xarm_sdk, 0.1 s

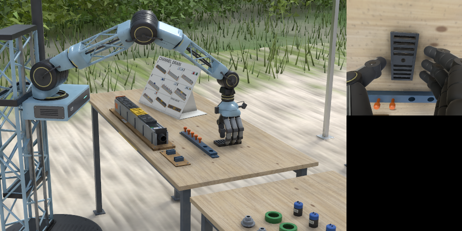R 866 126 36, 2 -2 -100, 53 -85 3, 74, tips 0 -50 176, 30 48 178, 0 47 178, -30 47 178. Base. Camera 989 -2410 925, -14 94 -30, 99 15 0
arm.set_servo_cartesian([866.4, 125.9, 36.3, 178.2, -0.5, 31.8])
arm.set_gripper_position(413)
arm.move_thumb(0.0, -50.0, 175.8)
arm.move_index(30.3, 47.7, 178.1)
arm.move_middle(0.0, 47.3, 177.8)
arm.move_ring(-30.3, 47.3, 178.4)
base.move(0.0, 0.0, 0.0)

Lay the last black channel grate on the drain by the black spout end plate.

arm.set_servo_cartesian([865.3, 127.7, 26.3, 178.1, -0.5, 31.3])
arm.set_gripper_position(366)
arm.move_thumb(0.0, -45.1, 175.8)
arm.move_index(30.3, 42.8, 178.1)
arm.move_middle(0.0, 42.4, 177.8)
arm.move_ring(-30.3, 42.4, 178.4)
